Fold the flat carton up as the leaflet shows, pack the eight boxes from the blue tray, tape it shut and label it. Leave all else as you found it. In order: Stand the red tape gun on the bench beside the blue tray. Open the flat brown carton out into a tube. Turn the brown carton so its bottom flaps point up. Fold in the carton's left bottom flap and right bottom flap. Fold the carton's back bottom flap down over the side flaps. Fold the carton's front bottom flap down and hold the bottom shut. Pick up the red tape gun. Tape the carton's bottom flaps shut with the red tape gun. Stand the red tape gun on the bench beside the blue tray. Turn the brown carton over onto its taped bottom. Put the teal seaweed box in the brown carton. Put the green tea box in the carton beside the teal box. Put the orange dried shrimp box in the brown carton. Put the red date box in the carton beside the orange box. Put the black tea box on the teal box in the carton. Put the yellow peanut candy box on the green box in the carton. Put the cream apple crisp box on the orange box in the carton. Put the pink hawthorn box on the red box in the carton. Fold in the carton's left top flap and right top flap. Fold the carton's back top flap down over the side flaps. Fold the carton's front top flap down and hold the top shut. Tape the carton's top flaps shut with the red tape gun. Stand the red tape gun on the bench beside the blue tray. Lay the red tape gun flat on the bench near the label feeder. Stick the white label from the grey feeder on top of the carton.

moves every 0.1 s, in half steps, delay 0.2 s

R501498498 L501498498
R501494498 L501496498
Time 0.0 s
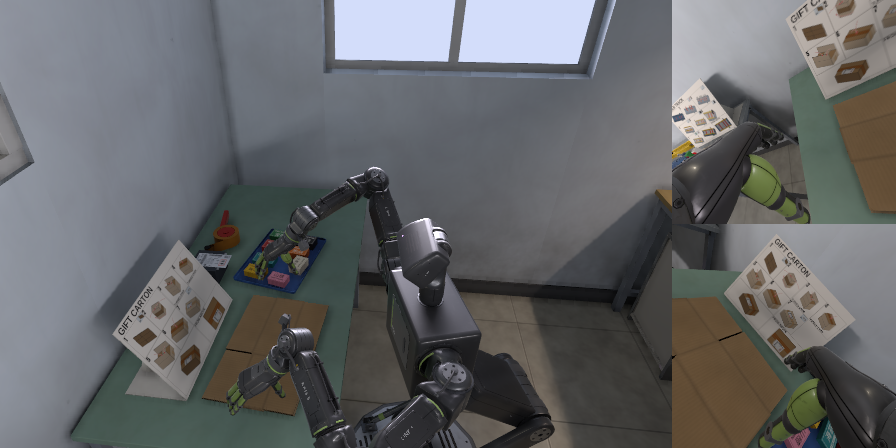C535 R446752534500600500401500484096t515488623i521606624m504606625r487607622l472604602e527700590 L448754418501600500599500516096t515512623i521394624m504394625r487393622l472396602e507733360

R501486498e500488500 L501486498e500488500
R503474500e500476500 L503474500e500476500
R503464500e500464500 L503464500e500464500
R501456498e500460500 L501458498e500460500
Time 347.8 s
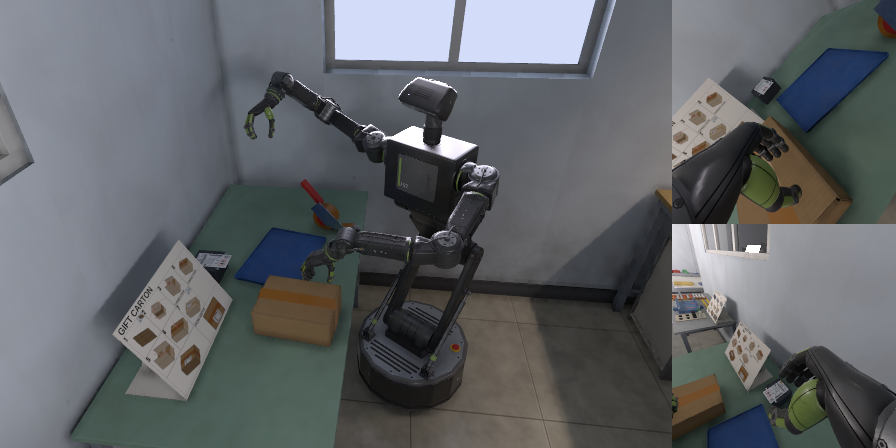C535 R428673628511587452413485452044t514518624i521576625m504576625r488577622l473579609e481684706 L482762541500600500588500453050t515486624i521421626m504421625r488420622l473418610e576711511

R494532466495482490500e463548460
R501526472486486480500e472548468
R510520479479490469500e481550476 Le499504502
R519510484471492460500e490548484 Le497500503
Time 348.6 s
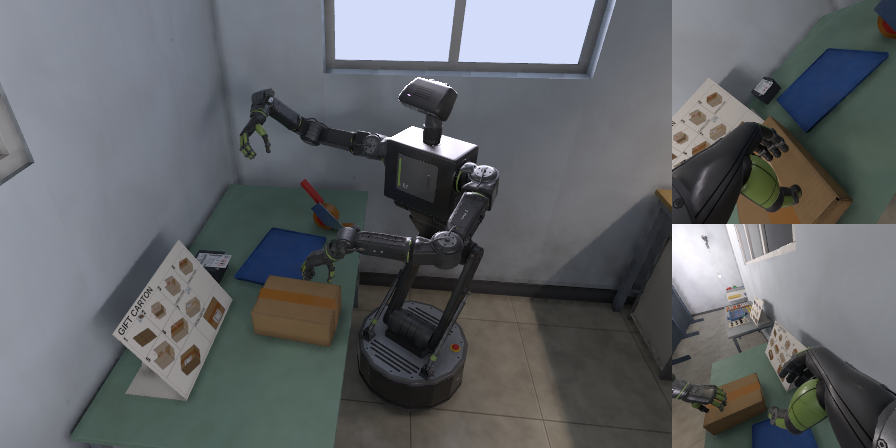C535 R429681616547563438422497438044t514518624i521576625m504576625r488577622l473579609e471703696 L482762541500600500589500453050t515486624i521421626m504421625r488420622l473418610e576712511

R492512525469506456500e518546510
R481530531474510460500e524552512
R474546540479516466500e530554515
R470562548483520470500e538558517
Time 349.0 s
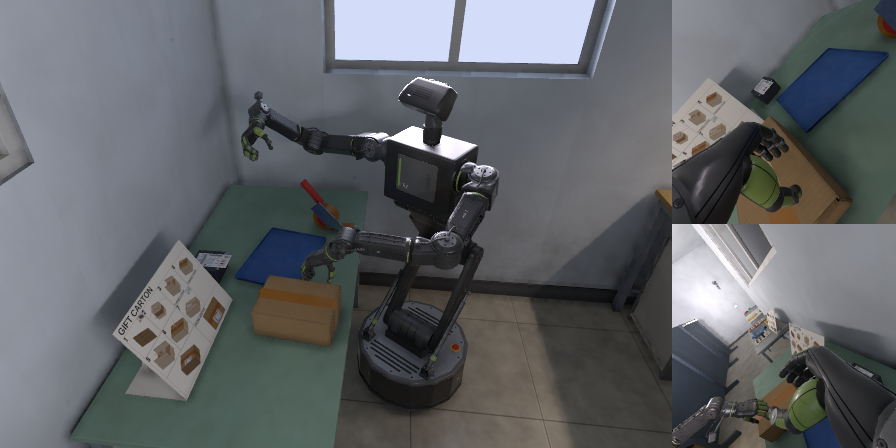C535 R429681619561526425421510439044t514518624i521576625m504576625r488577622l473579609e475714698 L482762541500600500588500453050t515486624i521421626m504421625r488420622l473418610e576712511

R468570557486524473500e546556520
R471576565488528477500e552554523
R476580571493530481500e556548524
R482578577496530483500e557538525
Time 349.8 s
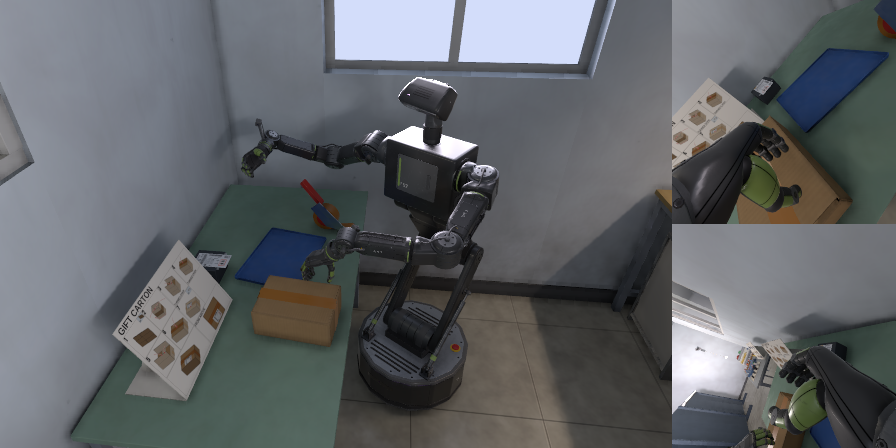C535 R416712648529494405410532471044t514518624i521576625m504576625r488577622l473579609e498734707 L482762541500600500588500453050t515486624i521421626m504421625r488420622l473418610e576712511

R506544576502524491500e548508520
R510536569504522493500e543504518
R511530562505518494500e538502514
R510522553504516495500e531498513
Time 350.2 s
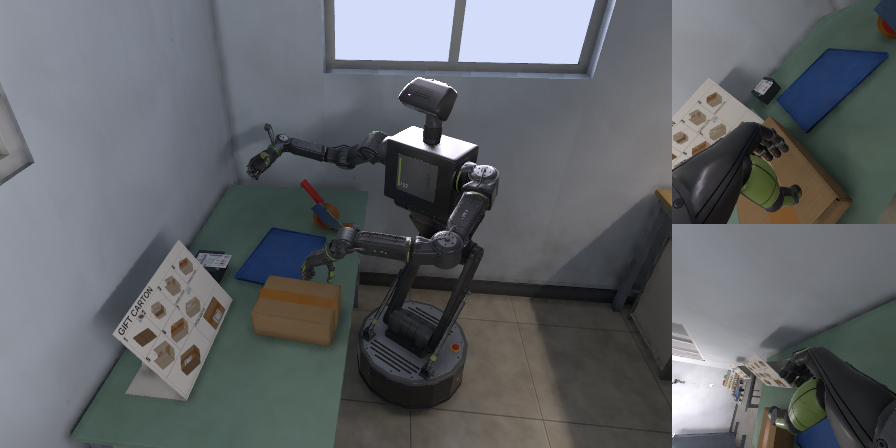C535 R416724665509494401409539489044t514518624i521576625m504576625r488577622l473579609e510736712 L482762541500600500588500453050t515486624i521421626m504421625r488420622l473418610e576712511

R509516545503514497500
R508510533503510497500
R507506522501506498500
R507502511
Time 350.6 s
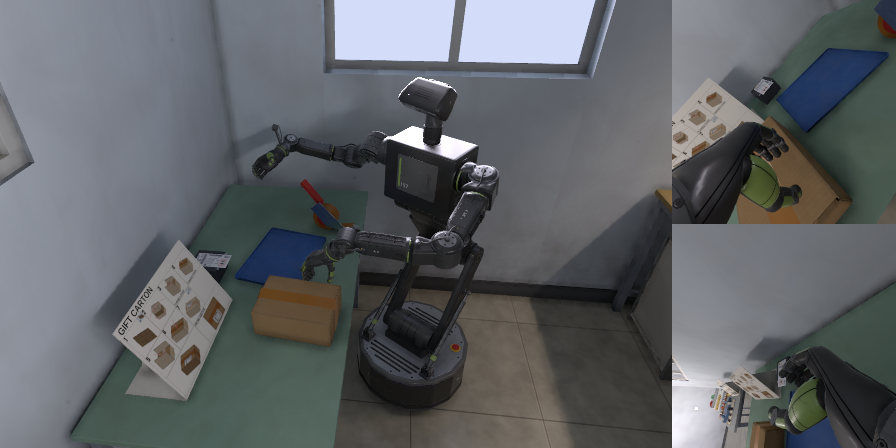C535 R418729676498497400409542501044t514518624i521576625m504576625r488577622l473579609e516736714 L482762541500600500588500453050t515486624i521421626m504421625r488420622l473418610e576712511

hold
R503498500500500500500
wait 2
R537514513498502496500
R570532525494502492500
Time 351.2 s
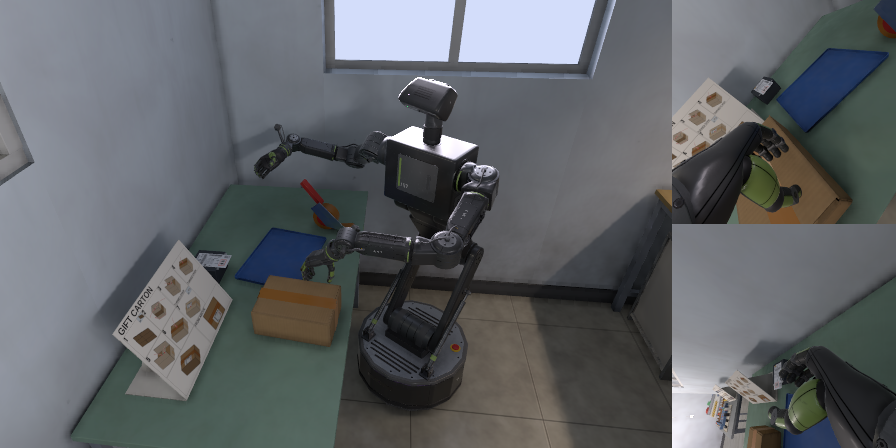C535 R418730678496497400410543503044t514518624i521576625m504576625r488577622l473579609e517736714 L482762541500600500588500453050t515486624i521421626m504421625r488420622l473418610e576712511

R587536534492502491500e578518501
R585534536492502491500e577512499
R584534537492502491500
R582536536492500491500
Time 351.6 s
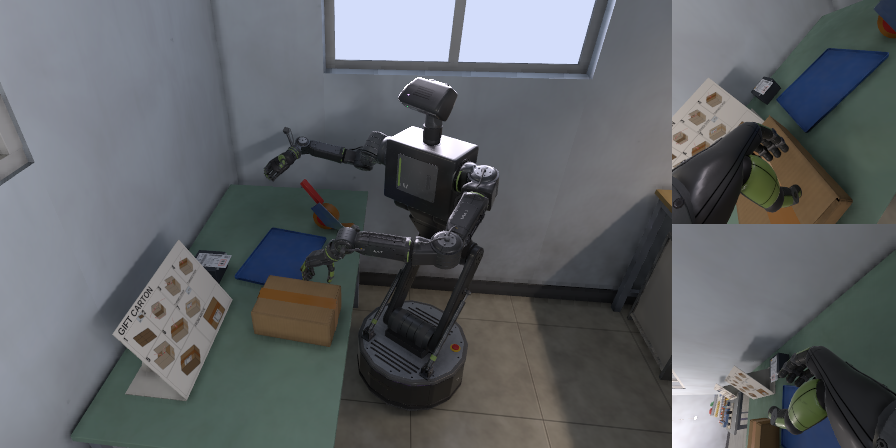C535 R432736684493493400413548502044t514518624i521576625m504576625r488577622l473579609e533740714 L482762541500600500588500453050t515486624i521421626m504421625r488420622l473418610e576712511

R581538535492500491500
R581540532492502491500
R581542525493502489500
R581544519493500489500
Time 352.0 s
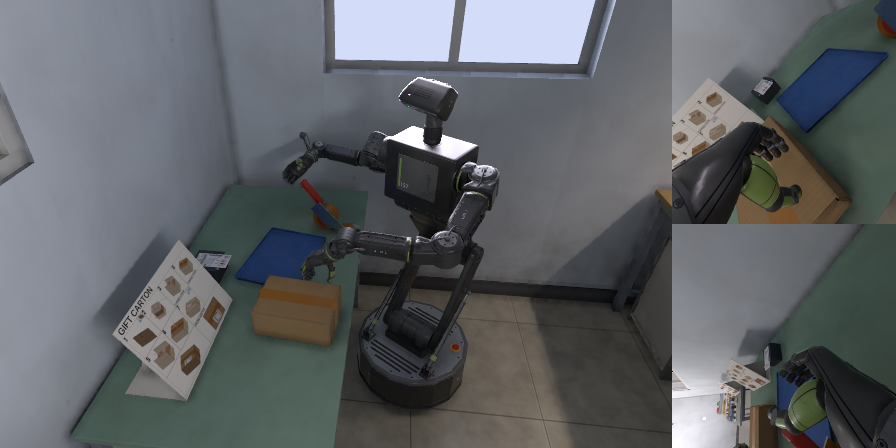C535 R450745691491487401416555501044t514518624i521576625m504576625r488577622l473579609e548743710 L482762541500600500588500453050t515486624i521421626m504421625r488420622l473418610e576712511

R580550510492500491500
R572552501492502491500
R544532498
R515508497
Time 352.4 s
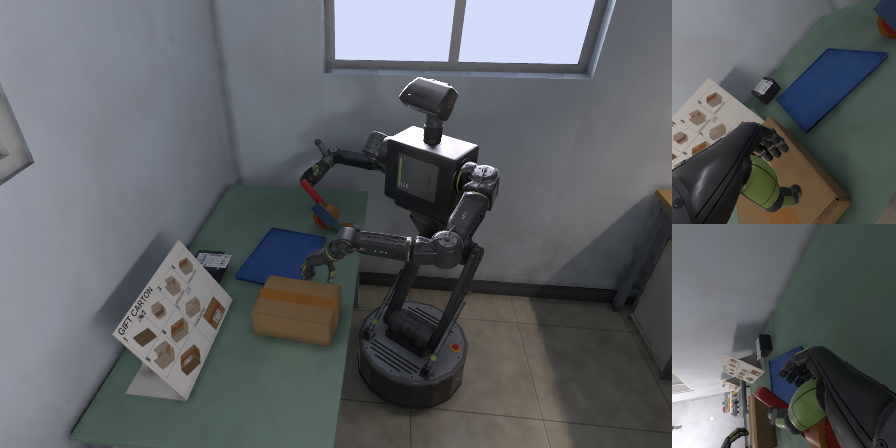C535 R468755694488482402421561498044t514518624i521576625m504576625r488577622l473579609e561744705 L482762541500600500588500453050t515486624i521421626m504421625r488420622l473418610e575712511

R501498498500498500500
hold
R500498494
R503498469500502500500
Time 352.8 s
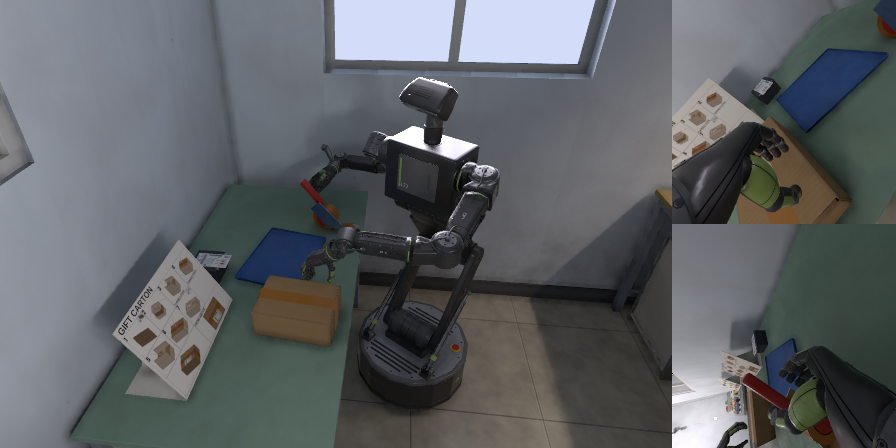C535 R471758694488481403422562497044t514518624i521576625m504576625r488577622l473579609e562745704 L482762541500600500588500453050t515486624i521421626m504421625r488420622l473418610e575712511

R507500443500504500500
R505500441
R499498452
R497498458
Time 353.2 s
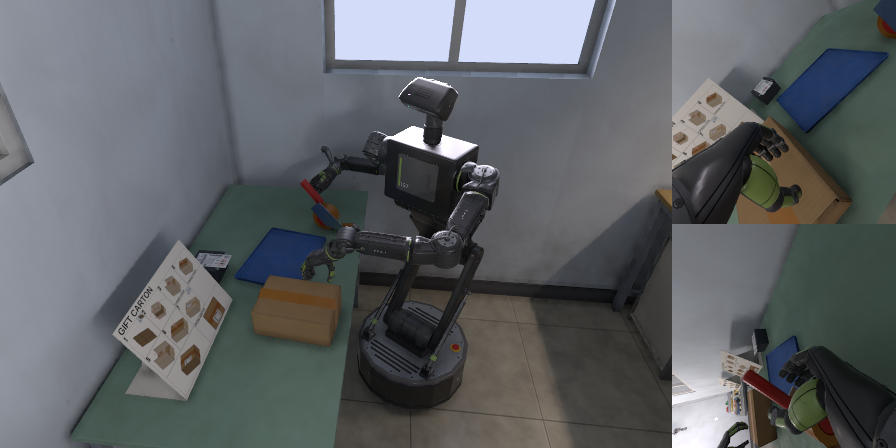C535 R472758686487481403422562498044t514518624i521576625m504576625r488577622l473579609e566747700 L482762541500600500588500453050t515486624i521421626m504421625r488420622l473418610e575712511

R495498462
R498498477
R502498491
hold
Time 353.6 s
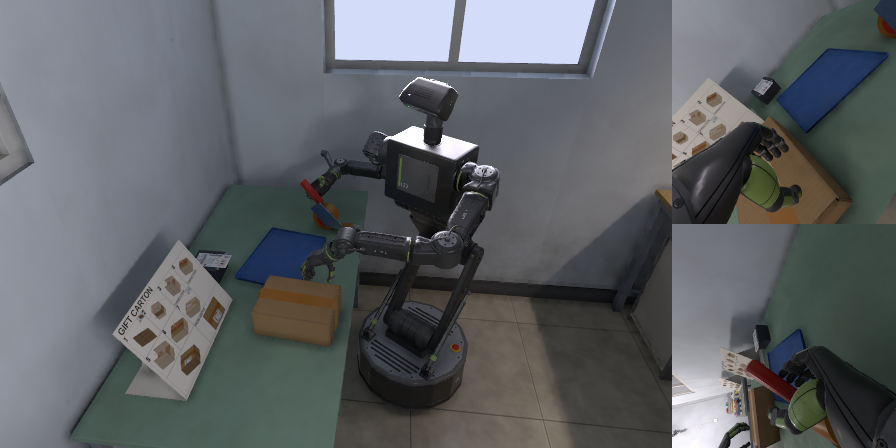C535 R470758678487481403422562498044t514518624i521576625m504576625r488577622l473579609e568748697 L482762541500600500588500453050t515486624i521421626m504421625r488420622l473418610e575712511

hold
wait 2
R500498500
R498500499
hold
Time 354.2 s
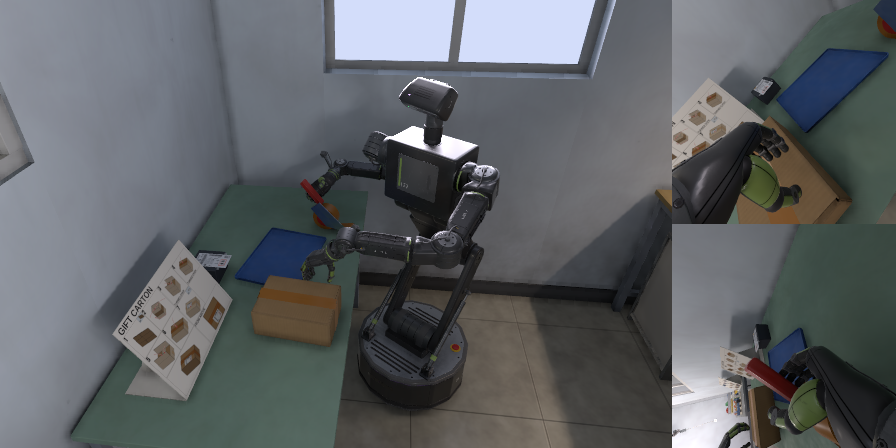C535 R470759678487481403422562499044t514518624i521576625m504576625r488577622l473579609e568748697 L482762541500600500588500453050t515486624i521421626m504421625r488420622l473418610e575712511

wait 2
Rt501505500i500495500m500495500r500494500l500494500
hold
Ri500495500m500495500r500494500l500494500
Rt500504500i500495500m500495500r500494500l500495500
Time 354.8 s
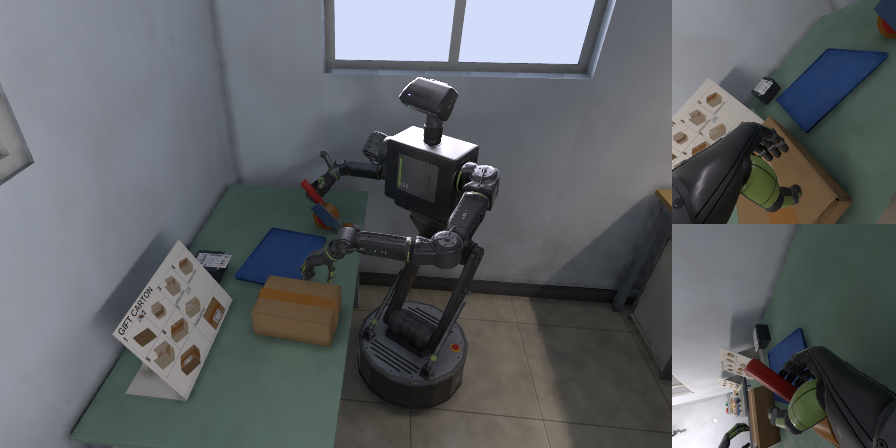C535 R470759677487481403422562499039t515520624i521574625m504574625r488574622l473576609e567748697 L482762541500600500588500453050t515486624i521421626m504421625r488420622l473418610e575712511

Rt500504500i500495500m500495500r500494500l500495500
Ri500495500m500495500r500494500l500495500
Rt500504500i500494500m500495500r500494500l500495500
Rt500504500i500494500m500495500r500500499l500495500
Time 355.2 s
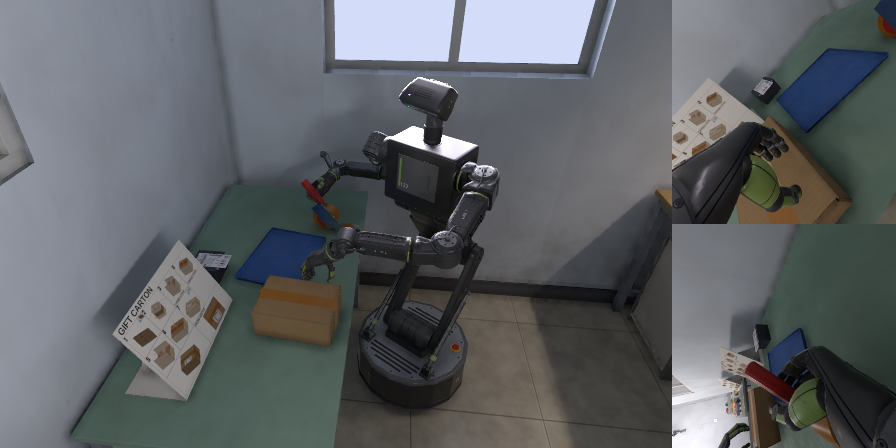C535 R470759677487481403422562499029t515525624i521568626m504568625r487567622l472569609e567748697 L482762541500600500588500453050t515486624i521421626m504421625r488420622l473418610e575712511

Rt500504500i500494500m500495500l500495500
Rt500499500i500499500m500494500l500495500
Rt501516495i499491497m500496498r500499500l500496500
Rt504533487i499482493m500492496r500497499
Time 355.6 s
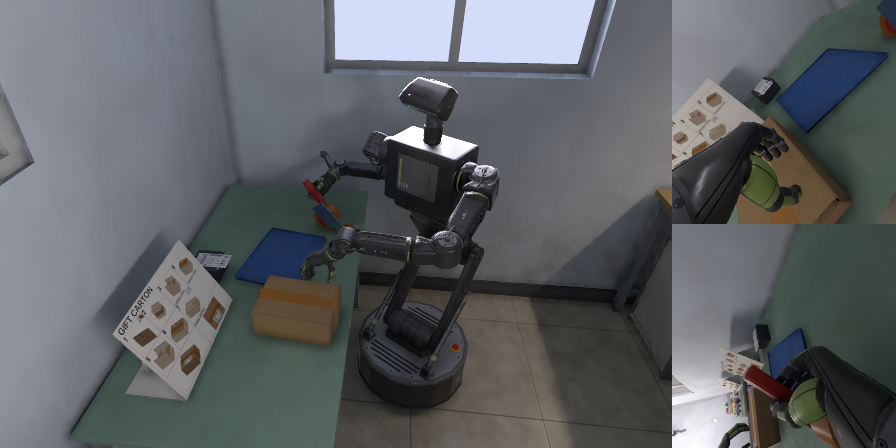C535 R470759677487481403422562499022t515527625i521563626m504564626r487565621l472563609e567748697 L482762541500600500588500453050t515486624i521421626m504421625r488420622l473418610e575712511

Rt506546476i499476489m501489493r500495499
Rt506542478m501487494r501495499
Rt505541478i498473488m501485493l501498500
Rm500485494l500497499
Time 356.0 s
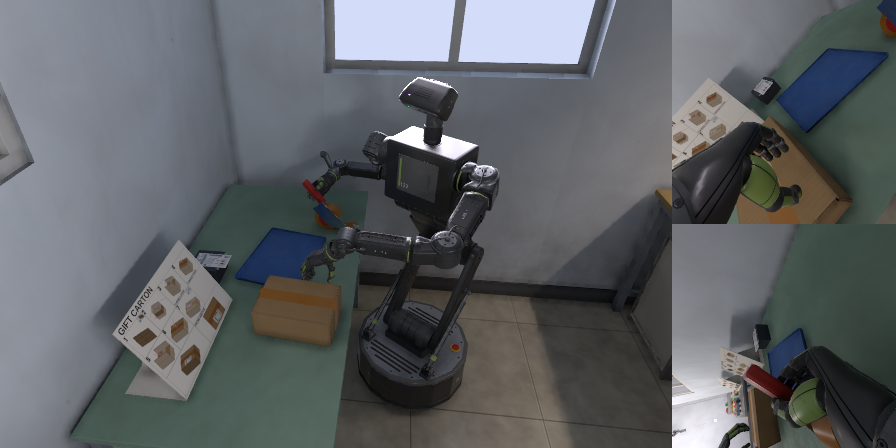C535 R470759677487481403422562499017t516531623i524563626m504563625r487563621l472560609e567748697 L482762541500600500588500453050t515486624i521421626m504421625r488420622l473418610e575712511

R501496498r500495499
hold
hold
R503496500
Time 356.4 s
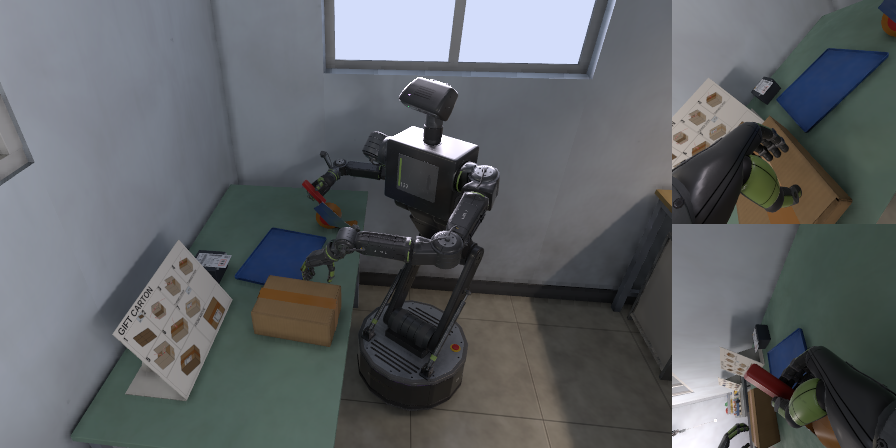C535 R470759677487481403422562499016t515532623i518563625m504563625r488562621l472560609e567748697 L482762541500600500588500453050t515486624i521421626m504421625r488420622l473418610e575712511

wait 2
R501496498
R501494498
R493490489503492500500
R476484472510480503500
R464480459516472503500
